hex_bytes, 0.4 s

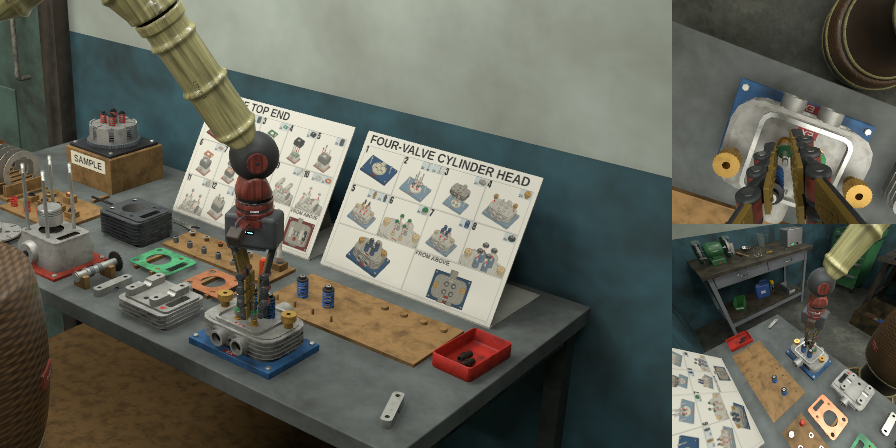R -118 832 1616, 0 100 1, -96 0 28, 12. Base. Camera 929, 1 38 92, 100 -3 0

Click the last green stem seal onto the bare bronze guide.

7FF800888800800800FFE800800800
